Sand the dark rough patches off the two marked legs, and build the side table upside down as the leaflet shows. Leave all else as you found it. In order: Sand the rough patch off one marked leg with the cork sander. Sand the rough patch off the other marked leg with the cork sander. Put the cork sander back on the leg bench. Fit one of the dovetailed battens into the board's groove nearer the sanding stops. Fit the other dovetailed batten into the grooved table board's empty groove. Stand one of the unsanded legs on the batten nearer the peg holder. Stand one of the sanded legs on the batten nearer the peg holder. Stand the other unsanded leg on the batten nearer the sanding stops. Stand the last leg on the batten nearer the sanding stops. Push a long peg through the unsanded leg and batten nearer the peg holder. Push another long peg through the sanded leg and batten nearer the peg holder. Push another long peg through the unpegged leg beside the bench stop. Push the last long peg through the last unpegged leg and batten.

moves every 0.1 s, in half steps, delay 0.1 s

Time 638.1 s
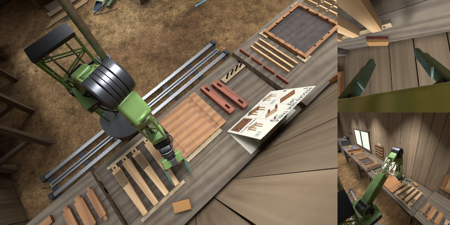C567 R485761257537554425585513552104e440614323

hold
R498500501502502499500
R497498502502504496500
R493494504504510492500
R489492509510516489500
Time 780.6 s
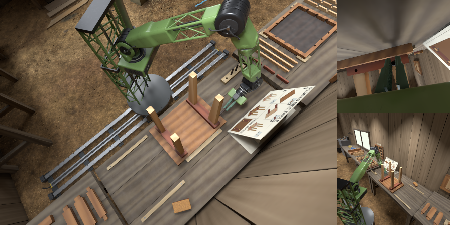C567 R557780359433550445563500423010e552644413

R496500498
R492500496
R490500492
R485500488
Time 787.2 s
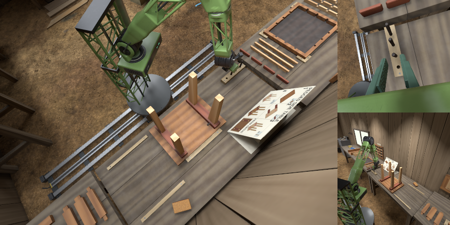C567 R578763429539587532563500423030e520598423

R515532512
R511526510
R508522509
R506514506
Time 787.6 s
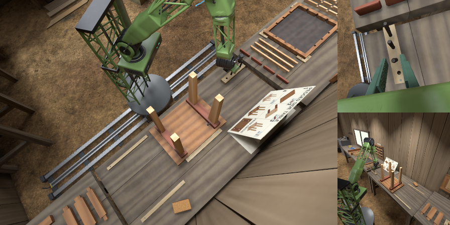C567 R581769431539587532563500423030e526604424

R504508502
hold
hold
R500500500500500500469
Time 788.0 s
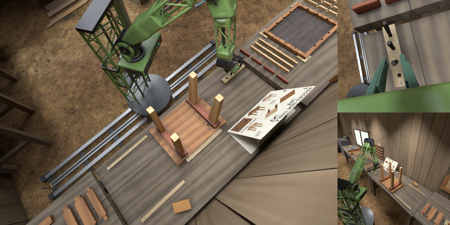C567 R582771432539587532563500423030e527606424

hold
hold
hold
hold
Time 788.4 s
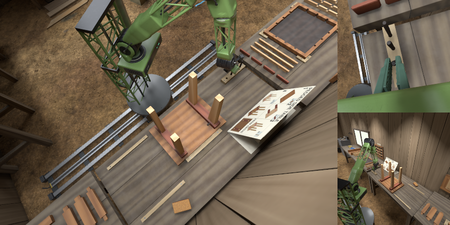C567 R582771432539587532563500423011e527606424

hold
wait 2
R501496502
R501488502
R500474500497500499500
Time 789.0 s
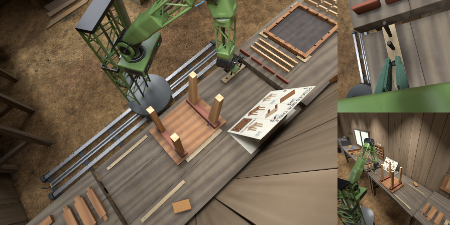C567 R582771432539587532563500423010e527605424

R498464497496500501500
R493458493492502503500
R487458487485502503500
R477468479477504505500
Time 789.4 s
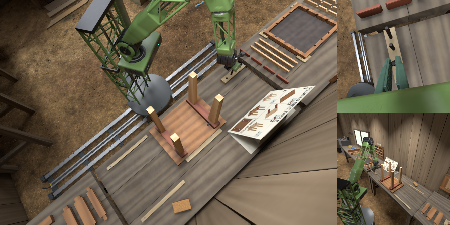C567 R582764431538588529563498422010e522599427

R467482471471506510500
R461500466467506515500
R454508463466504518500
R453516461468504521500
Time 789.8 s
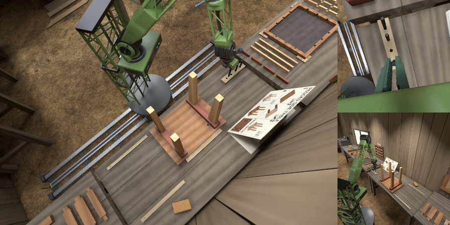C567 R575760425533594509561486422010e516592433

R454520463469506523500
R453522464470506524500
R451522465472504526500
R452522467473504528500
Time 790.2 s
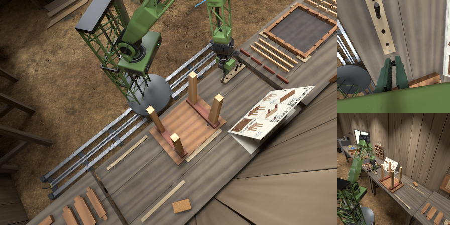C567 R565763417518597487561478424010e517592437

R455522468474504529500
R455522468475504531500
R454522470476504530500
R455520472478504531500
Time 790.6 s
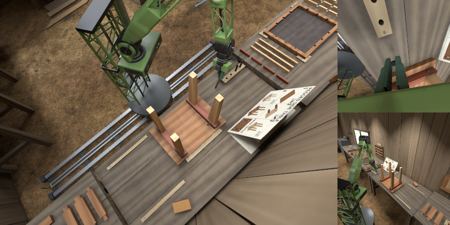C567 R555767410497595468564477426010e524597439

R457520471478504531500
R458520473480504532500
R456518474481506534500
R459518474481506534500
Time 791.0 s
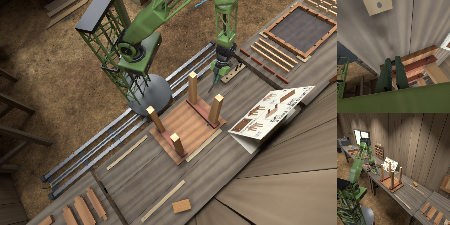C567 R545772404475585454567481428010e533606440

R461518478484506534500
R461518478486508533500
R462516479486508533500
R465518480489508534500
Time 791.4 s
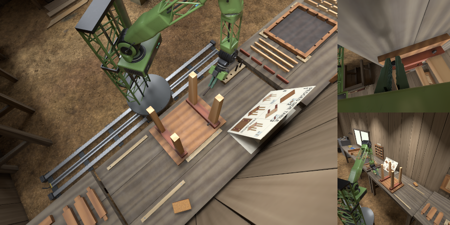C567 R536775399453570447567489426010e543618438

R469516482489508531500
R476514485492506524500
R482510490495504518500
R491506494497502509500
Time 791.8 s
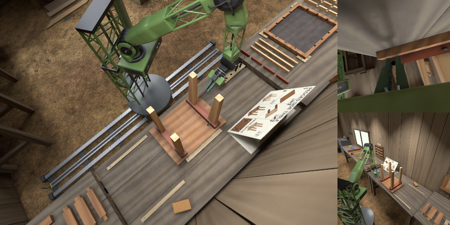C567 R530779395436554445564498423010e551631435

R495502496
hold
hold
hold
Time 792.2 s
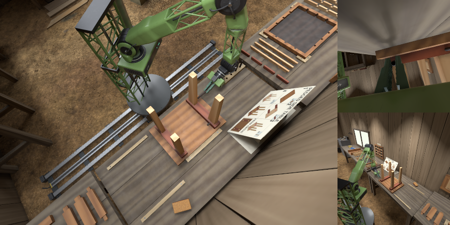C567 R528779394433550445563499423010e553634434

R499502498
R497502495
R493502493
R489500490
R487500487
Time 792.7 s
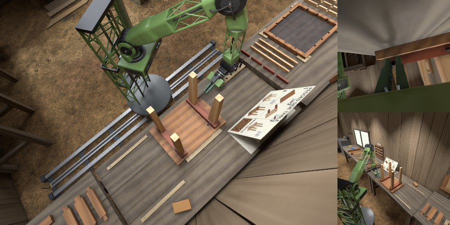C567 R527780393433550445563499423010e552634433

R483500485
R478500481
R474500479
R470500476
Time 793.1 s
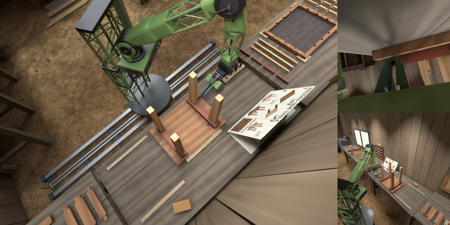C567 R524780390433550445563499423010e551633429

R469500475
R469500475
R470500476
R474500479
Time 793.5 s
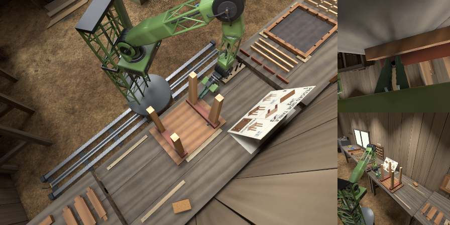C567 R517780384433550445563499423010e549633423

R480500484
R488500489
R493500493
hold
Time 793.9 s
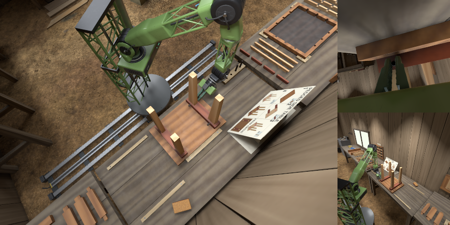C567 R513780381433550445563499423010e547633418

hold
hold
R500500500500500500520
hold
hold
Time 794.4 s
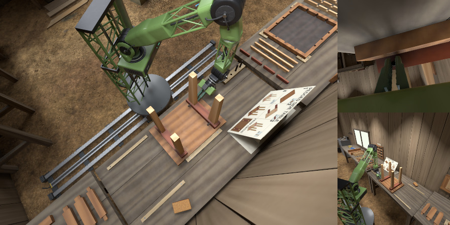C567 R512780380433550445563499423011e547633418

hold
hold
R500500500
hold
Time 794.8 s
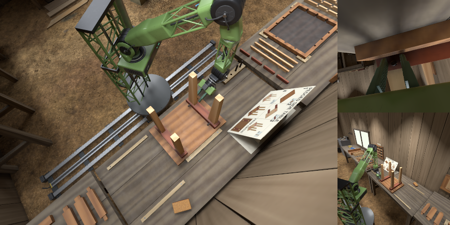C567 R512780380433550445563499423030e547633418

hold
R504496502
R510492508
R517486515501502497500
R523484521503506493500
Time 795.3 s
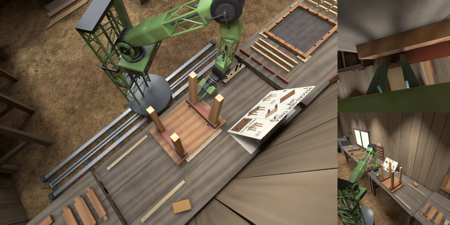C567 R514779382433551445563499423030e547632419

R528482525506510487500
R530484528507514481500
R530484531508518476500
R531488532509520473500
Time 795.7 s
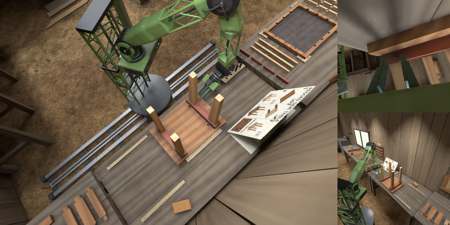C567 R520775387435560453556496417030e543624423

R531488532510520472500
R531490532510520472500
R531488532510522472500
R532490534510522472500
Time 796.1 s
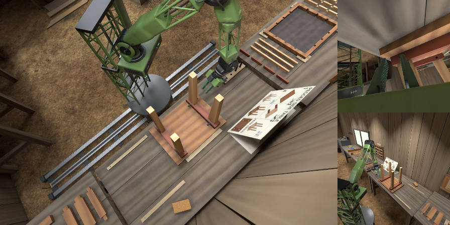C567 R526772395443576467541491409030e536614425

R534488533510520472500
R535488535510520472500
R536488536510520472500
R537488538509520470500
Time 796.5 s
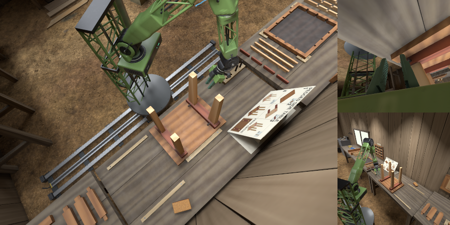C567 R534770402457588481525491403030e528605427

R539486537509520470500
R540486536509520470500
R543486536507520471500
R542484539507522471500
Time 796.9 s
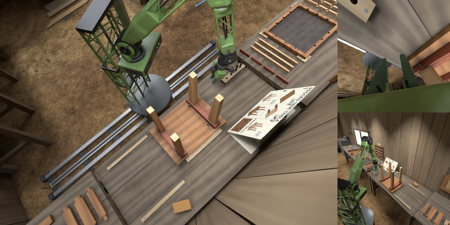C567 R543767410475597492508493401030e522598429

R545484540506522470500
R545484540505520471500
R548482540502520470500
R549482542502520470500
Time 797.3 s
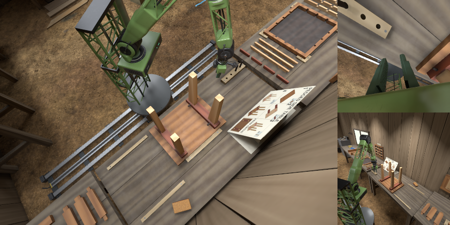C567 R553763419496600497491497400030e517593433

R549482542502520470500
R554484541499522469500
R556482542497522471500
R556484542496520472500
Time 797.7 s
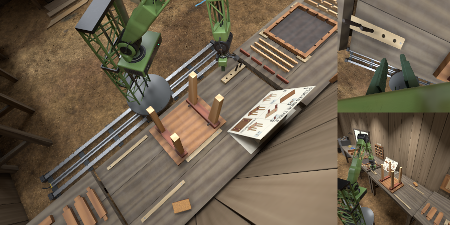C567 R564759428518598496474500403030e514589440

R557488539494520473500
R557490536491520475500
R557498529489520476500
R554506524489520479500
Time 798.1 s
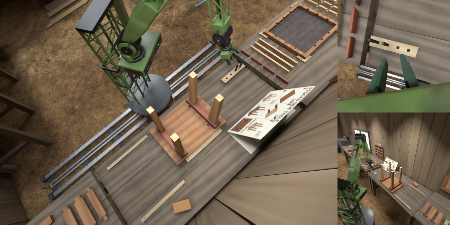C567 R577757436535592486460501408030e517589450

R543512515490518485500
R530514506492514488500
R517512501496508493500
R508506502
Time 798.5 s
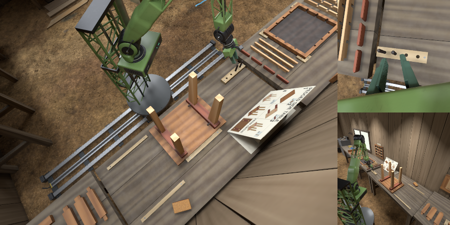C567 R585760439543587475450500414030e523594458

hold
hold
R503506498
R507514496
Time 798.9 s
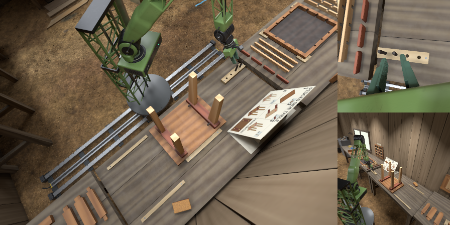C567 R586760439543587475449500414030e525595458

R512524492
R513528491
R515530490
R515530490499500498500
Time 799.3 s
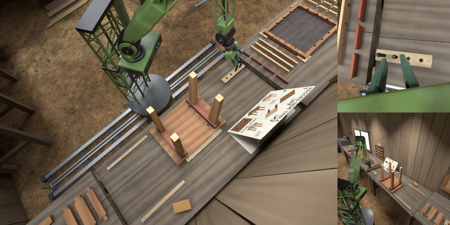C567 R588765437543587475449500414030e529599457

R513528491
R510522493
R507514496
R503508498
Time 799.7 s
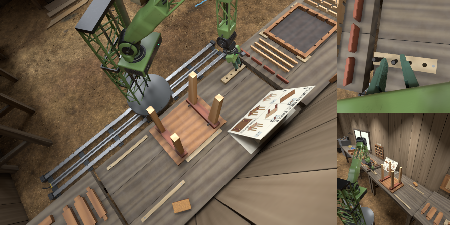C567 R591771435543586475449500414030e534604455

R502502499
hold
R500500500500500500469
hold
R500502500
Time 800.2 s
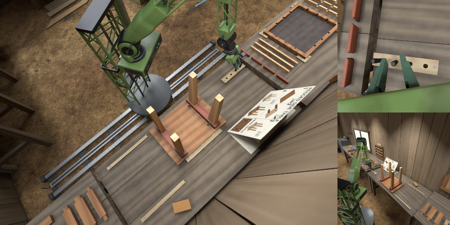C567 R591772435543586475449500414028e535605455

hold
hold
R500500500
hold
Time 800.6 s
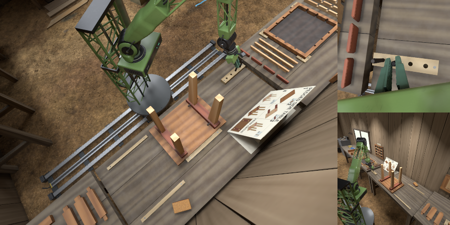C567 R591772435543586475449500414010e535605455

hold
R500496500
R500488500
R500476500
R500462500503502501500
R502446496506502498500
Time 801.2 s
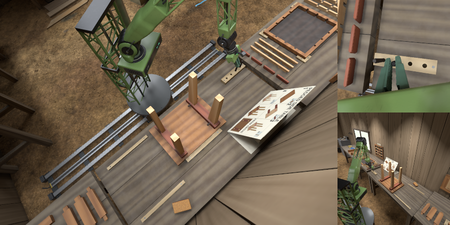C567 R591769435543586475449500414010e533603455

R506430491511502498500
R510420482516506499500
R514416474519508497500
R519416464521508498500
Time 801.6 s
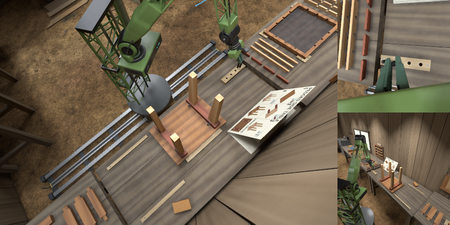C567 R592755433543588480447507416010e521592453

R524418456519508500500
R524426453517508501500
R521432452514508503500
R524432449511510505500
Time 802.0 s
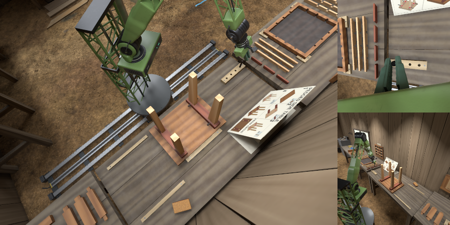C567 R597737424543590490442519421010e509583446

R524430441507510507500
R526430438504512507500
R527430435503512508500
R526430438501512509500
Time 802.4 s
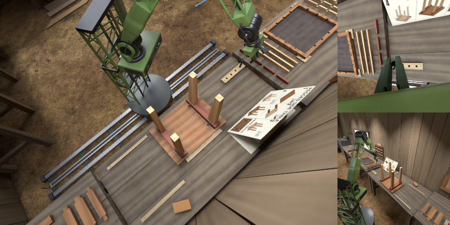C567 R602722412538592493435521427010e502580441

R525434433499514510500
R523440437498514511500
R521446445495512511500
R516458459496510508500
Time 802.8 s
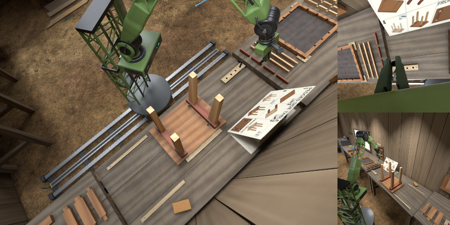C567 R607707398530595490426516434010e500580437

R509474473496506505500
R505488485497504502500
hold
hold
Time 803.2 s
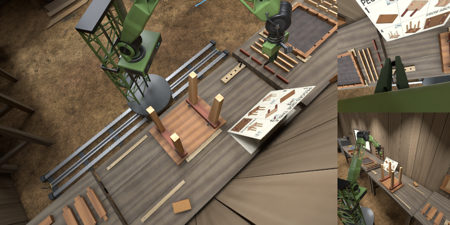C567 R610701391525596485422511438010e501581435

hold
hold
B500499496
B498496487
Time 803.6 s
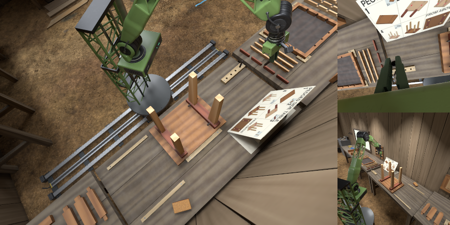C567 R610701391525596485422511438010e501581436

B496493475
B494489463
B492486452
B492483443
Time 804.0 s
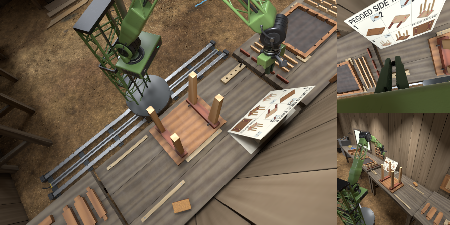C567 R598701370523596483417511445010e496581426

R500498500 B492480436
B491478430
B492476425
B494475423
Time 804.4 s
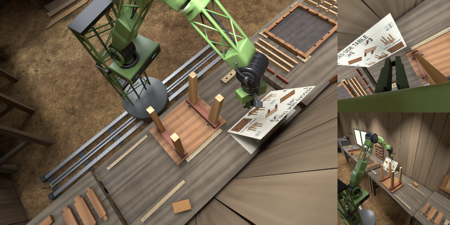C567 R566701325520596479408511463010e478581402

B495474423
B496474425
B498476429
B500478434
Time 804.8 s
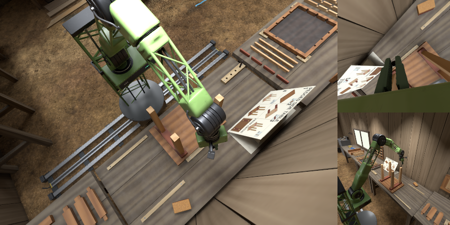C567 R519701279515596475402511485010e451581375

B500481441
B501484450
B502487460
B501491471
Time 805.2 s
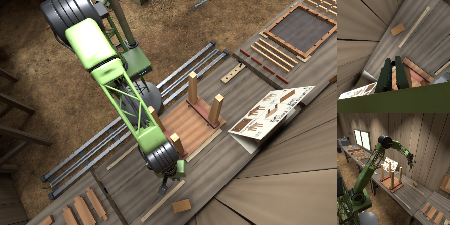C567 R480701252510596473401511502010e427581357

B501495483
hold
hold
hold
